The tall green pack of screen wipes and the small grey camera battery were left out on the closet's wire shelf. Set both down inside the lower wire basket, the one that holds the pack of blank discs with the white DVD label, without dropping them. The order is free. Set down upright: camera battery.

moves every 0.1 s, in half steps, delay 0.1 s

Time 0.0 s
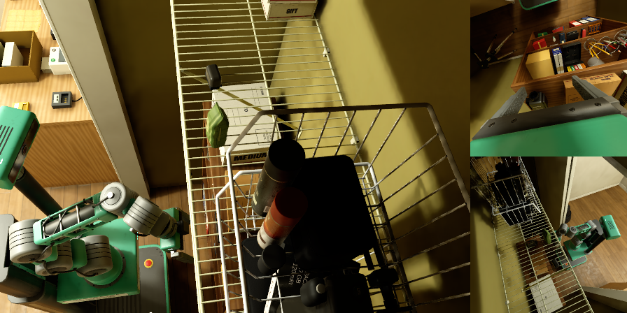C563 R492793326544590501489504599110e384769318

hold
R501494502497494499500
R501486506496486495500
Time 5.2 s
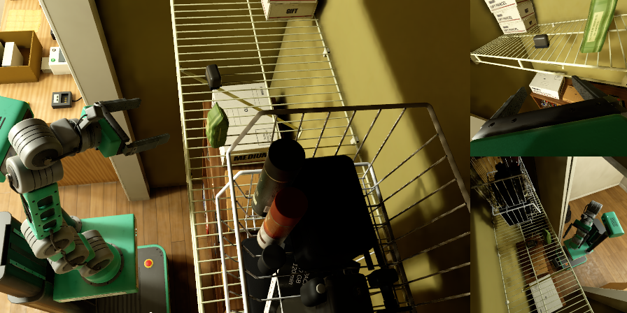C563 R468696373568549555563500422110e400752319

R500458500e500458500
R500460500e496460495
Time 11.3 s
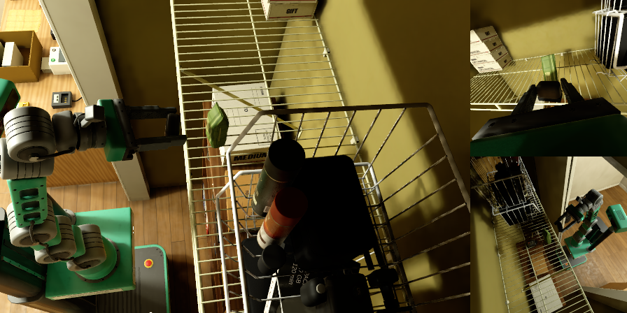C563 R486671351588536530533500405059e397734321

R523486391501540497500
R527486389500540496500
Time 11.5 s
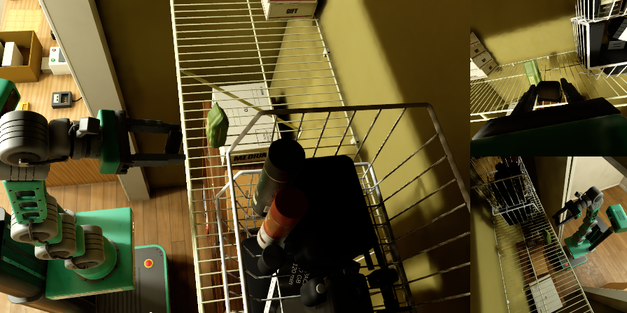C563 R488669340591536518520500402059e399734322

R529488388499540494500
R532488387499540494500
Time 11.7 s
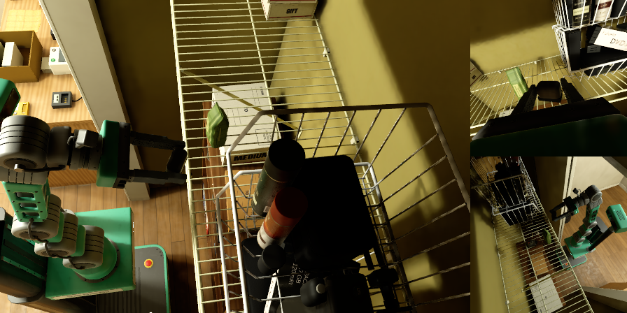C563 R490668329594535506506500400059e400734324

R534490386499538492500
R538490384499536492500
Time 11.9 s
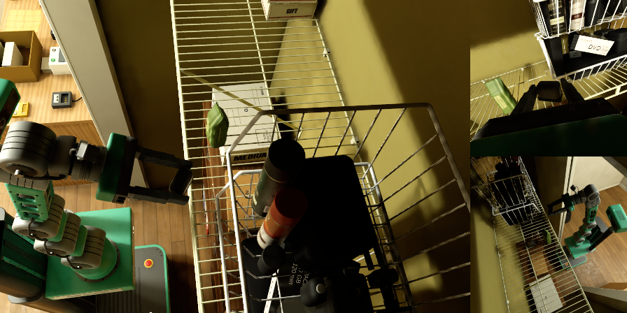C563 R493667318594533493493500400059e401733325

R537490387499532492500
R533490399499528492500
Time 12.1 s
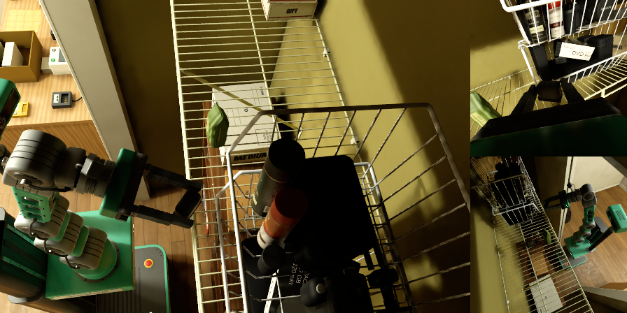C563 R497666306594530482481500402059e403733325

R526492422498522495500
R515494447498514495500
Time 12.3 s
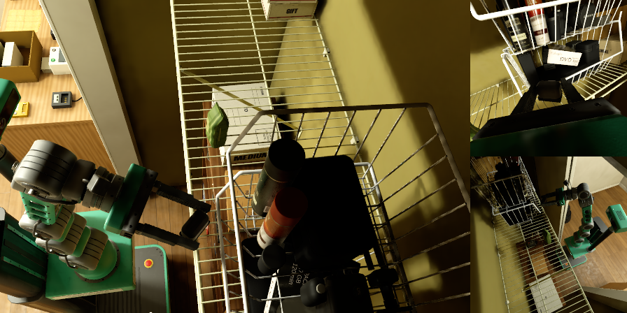C563 R501665297592528473472500404059e406733325

R509496472498508496500
hold
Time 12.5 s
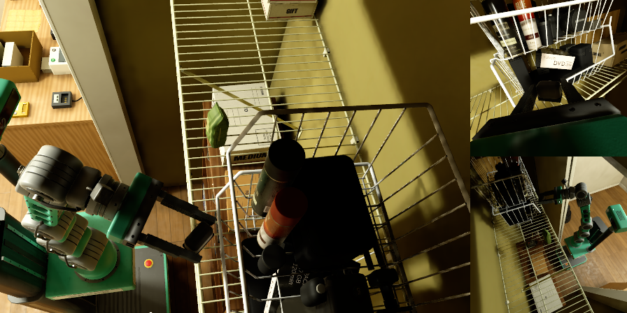C563 R502665292592526470469500405059e407733324

hold
hold
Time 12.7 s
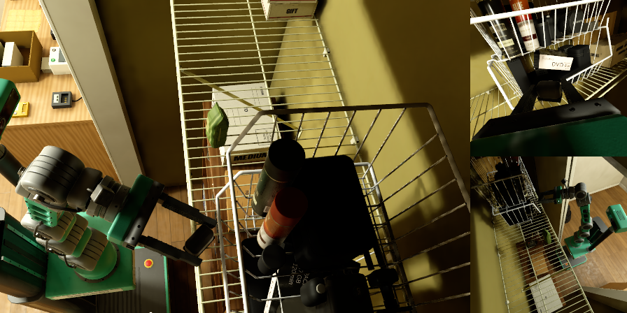C563 R502665291591526468467500405059e407733324

hold
R500500500
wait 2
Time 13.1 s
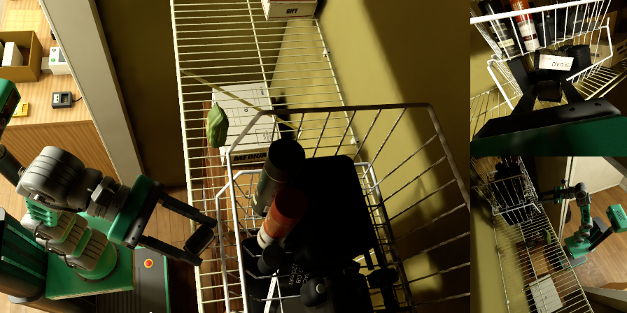C563 R502665292591526469468500405059e407733324

R514500496
R531500490499500498500
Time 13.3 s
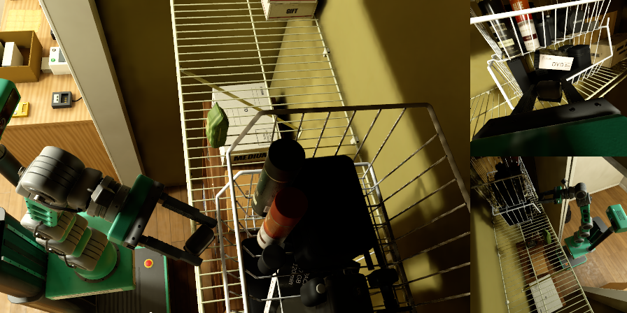C563 R502665292591526469468500405059e407733324

R556500483498500496500
R569500478499500494500
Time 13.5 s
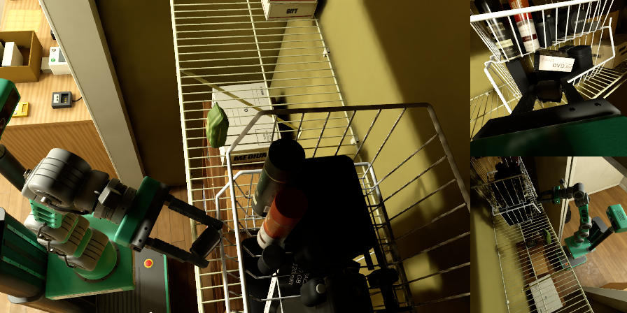C563 R506665290591525469468500405059e409733324

R571500477499500494500
R567504478498498495500
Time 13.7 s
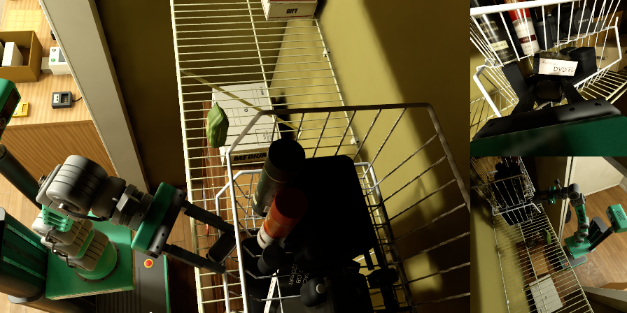C563 R514665288592524468467500405059e414734322

R555508482
R546514486499500498500
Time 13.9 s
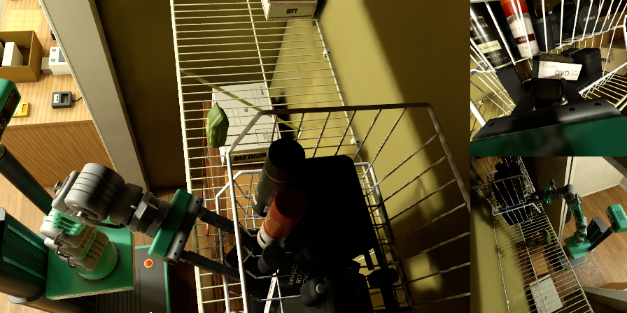C563 R521666286592522469468500405059e419734320

R534516489501500502500
R525520491
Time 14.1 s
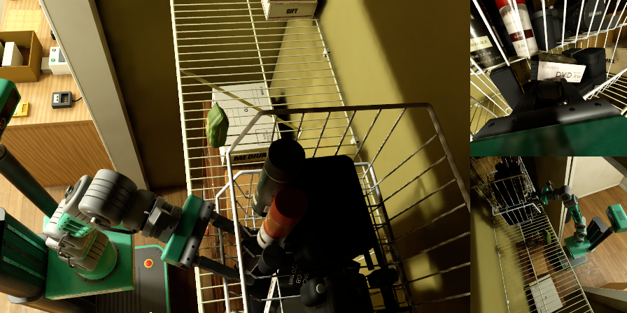C563 R525667284592522469468500405059e421735320

R515518493501500502500
R505516498
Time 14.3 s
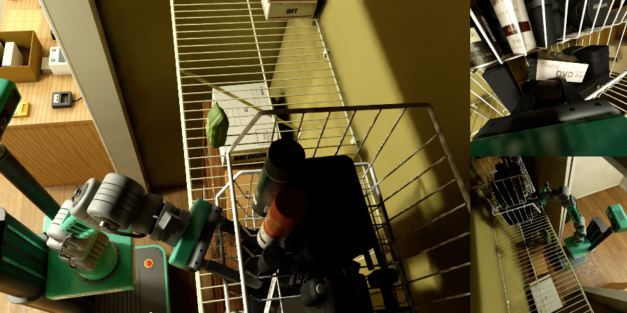C563 R528670283592523469468500405059e422735319

R502508499
R502504499500500500512
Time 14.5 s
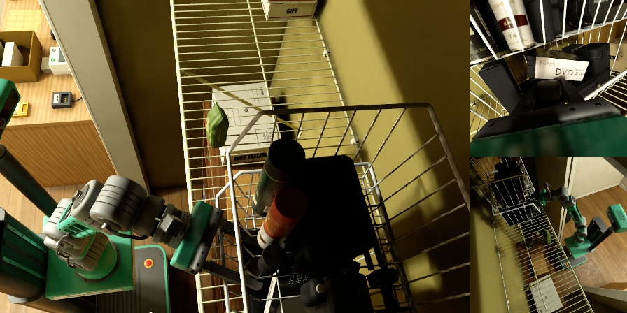C563 R528671283592523469468500405059e420735320

hold
hold
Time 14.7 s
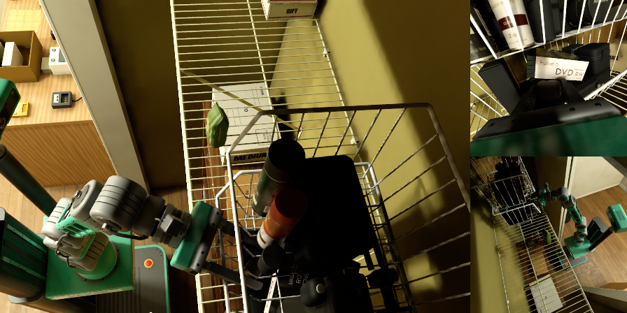C563 R528671283592523469468500405059e420735320

hold
hold
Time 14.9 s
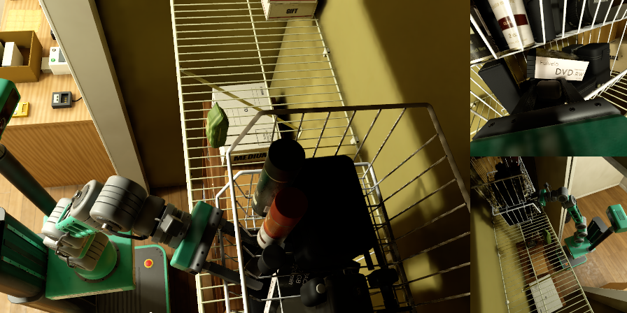C563 R528671283592523469468500405059e420735320

hold
hold
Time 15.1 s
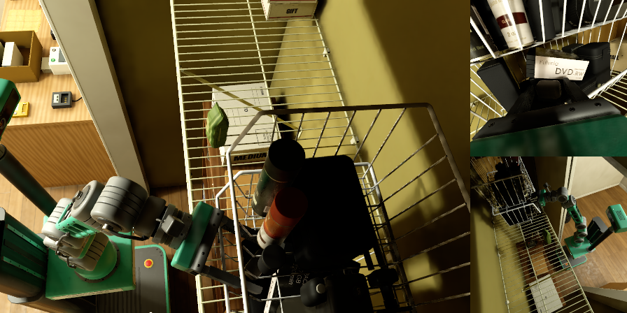C563 R528671283592523469468500405071e420735320

hold
R485494505
R468488512
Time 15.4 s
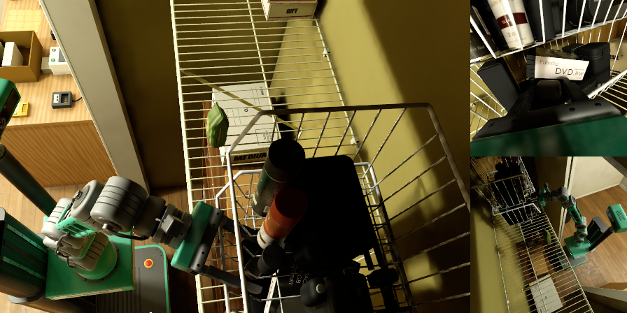C563 R528671283592523469468500405071e420735320

R446480522
R435476531501498502500
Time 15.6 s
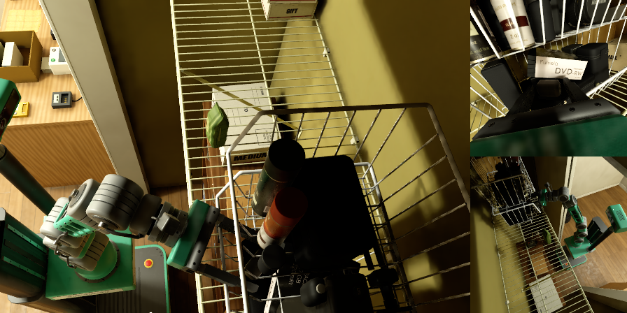C563 R525670284592523469468500405071e418734321

R429474547501494502500
R427474562502490504493
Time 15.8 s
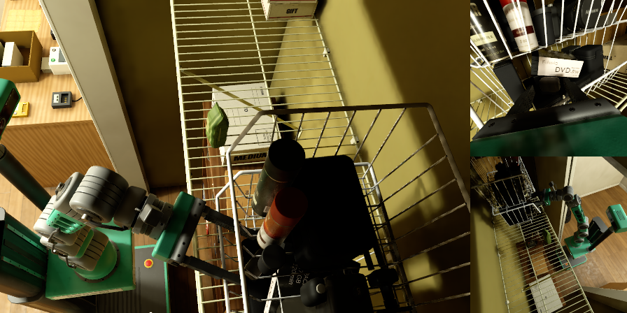C563 R518667287592523469468500405071e415734322

R425478576502486504500
R431486586502482505500
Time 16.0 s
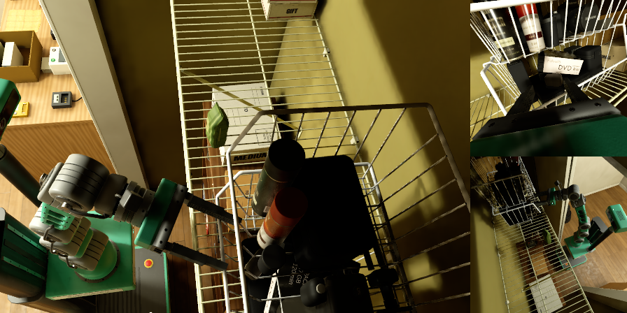C563 R511665294593524472472500404071e412733323

R439496598501476506500
R452502607501470506500
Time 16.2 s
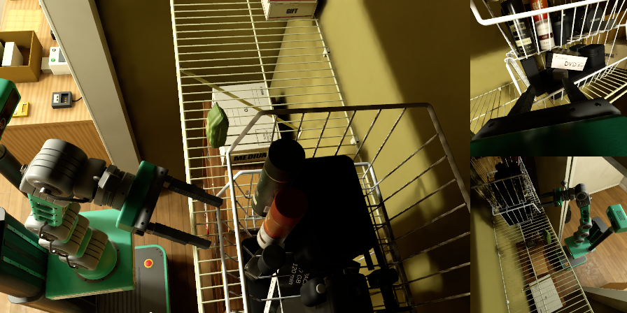C563 R503663302594526478477500403064e409733324

R465506612501464506500
R476508616501462506500
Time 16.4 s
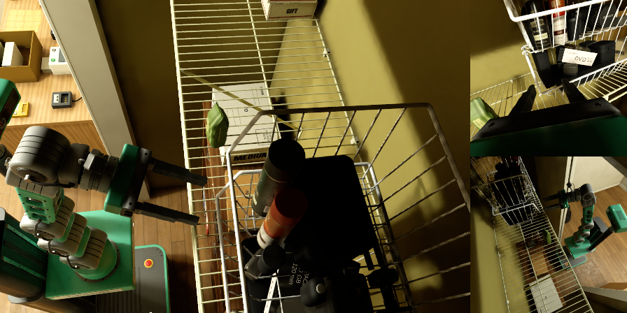C563 R498663313595527487487500401064e405733325

R485510617501462506500
R487510618502462504500
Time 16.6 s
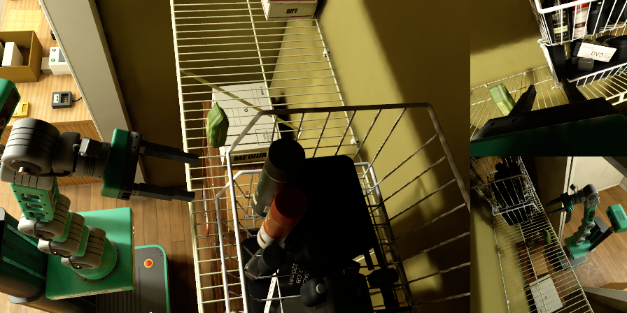C563 R495664324596529500500500400064e404733324

R494510613501462502500
R495510605501464502500
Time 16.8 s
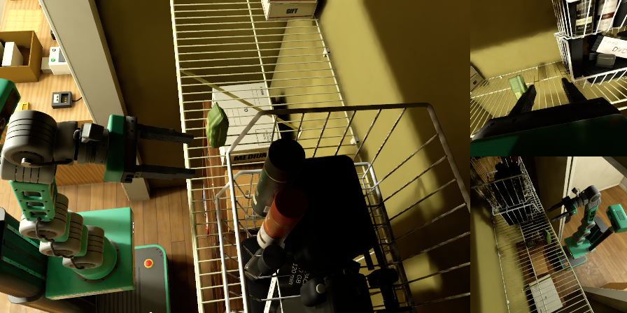C563 R493665336594531512512500401064e404733324

R498508582501472502500
R501504555500482500500
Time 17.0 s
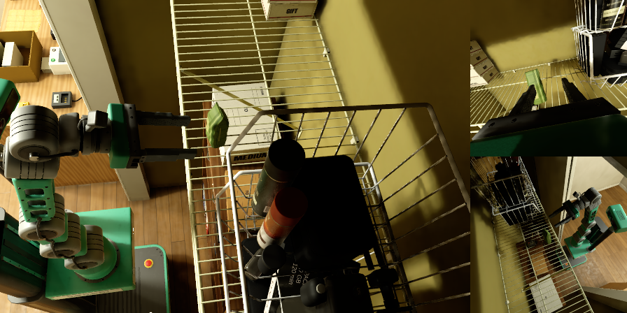C563 R493666346592531523525500403064e403733323

R500502529500490500500
hold
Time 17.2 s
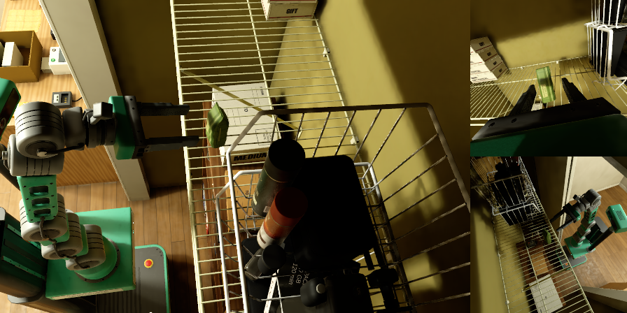C563 R493666352590531529531500405064e404733323

hold
hold
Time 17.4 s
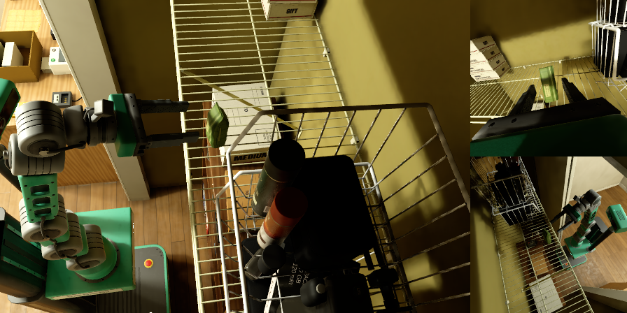C563 R492666354590531531532500405064e404733323

hold
hold
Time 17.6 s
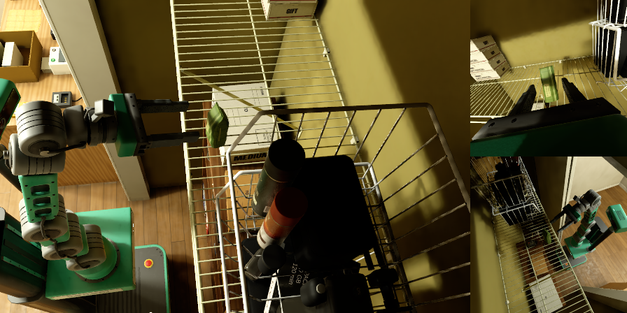C563 R492666354590531531533500406064e404733323

hold
R515500504501500497500
R528500509
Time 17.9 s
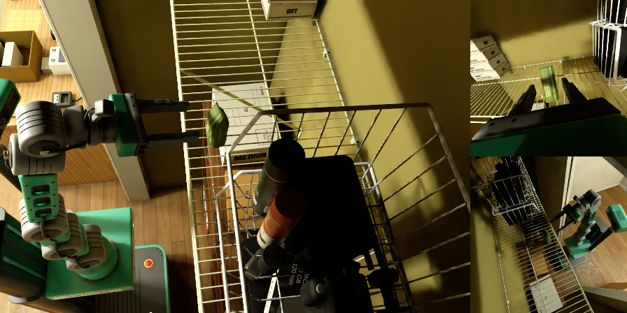C563 R493666354590531531533500406064e404733323

R542500514501500497500
R547498516501500497494
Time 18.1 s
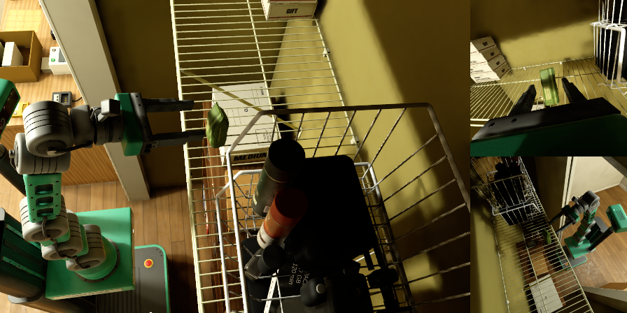C563 R496666355590530531533500406064e404733323

R549500517502500495500
R547498516
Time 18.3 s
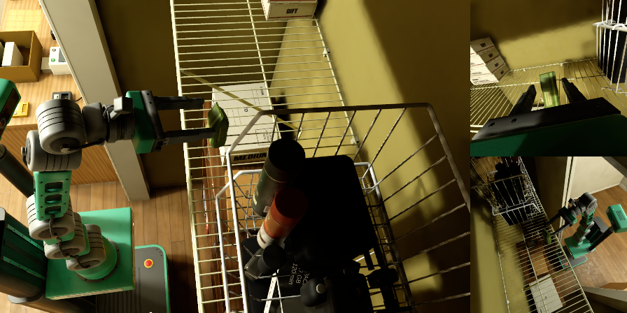C563 R501666357590529531533500406064e408733325

R539498513500500496500
R533498509
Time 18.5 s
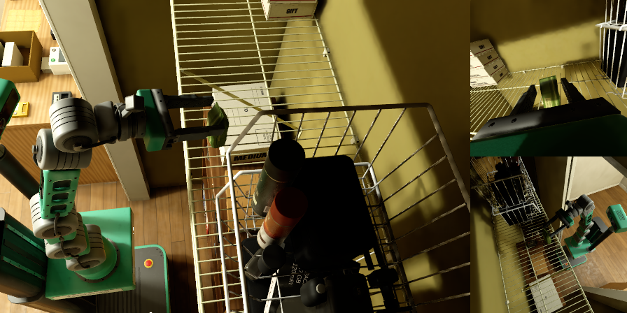C563 R506666359591528532533500406058e410733325

R520500504501500497494
R505498502
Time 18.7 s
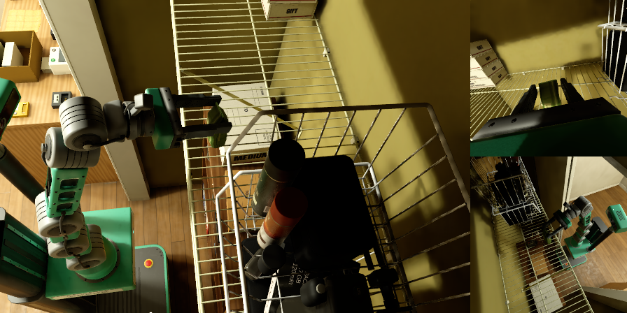C563 R509666359591527531533500406054e412733326

R498498501502500499494
hold
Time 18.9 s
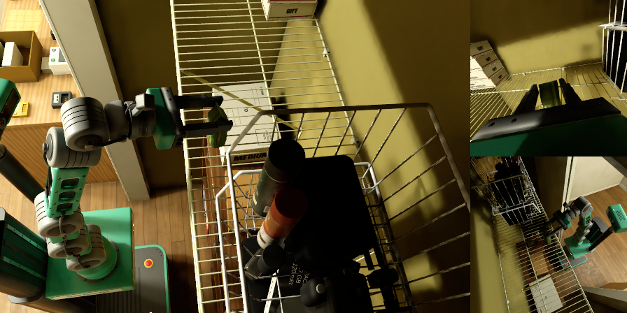C563 R509666360591526532533500406048e412733326

R502500499500500500494
hold
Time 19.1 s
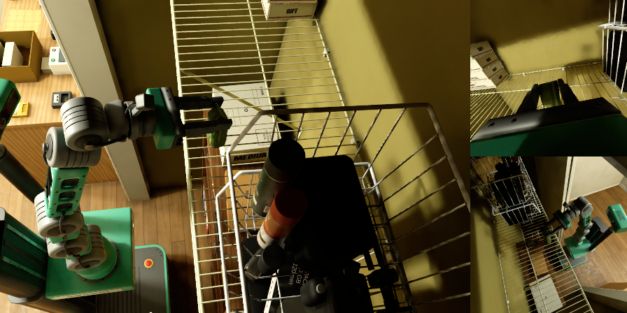C563 R509666360591526532533500406043e412733326

R499500498500500500494
hold
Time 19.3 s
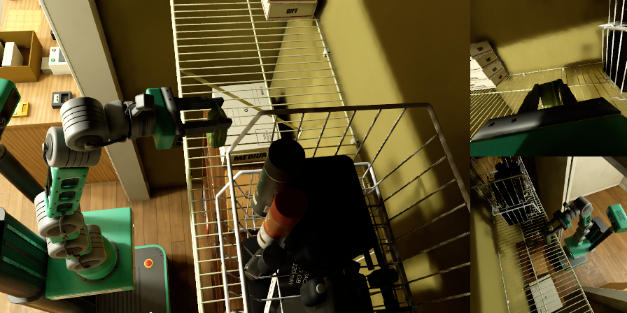C563 R509666360591526532533500406042e412733326

R500500500500500500494
hold
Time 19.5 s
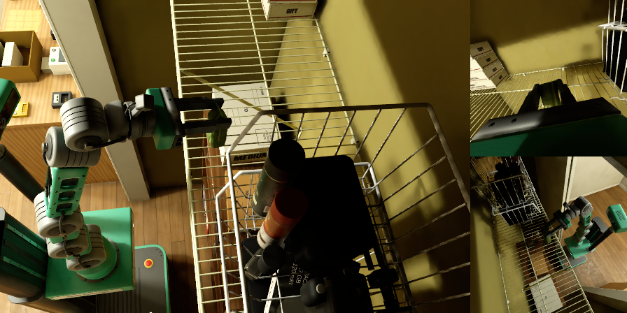C563 R509666360591526532533501406040e412733326

R500500500498500501504
hold
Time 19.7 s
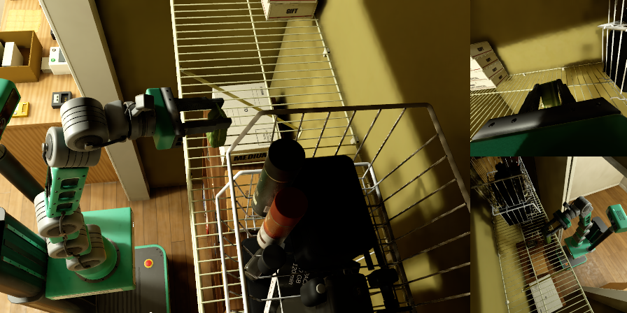C563 R509666360591526532533500406039e412733326

R502500499500500500504
hold
